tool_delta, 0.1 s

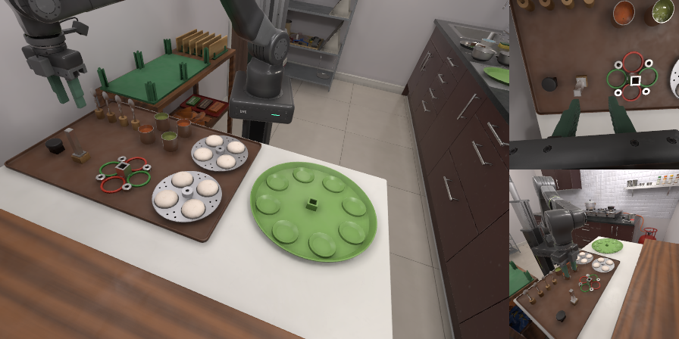R -417 352 591, 1 100 1, 95 0 -30, 40. Base. Camera 552, 7 67 74, 100 -10 0

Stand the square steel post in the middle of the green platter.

R484489505500499502500 B500500500
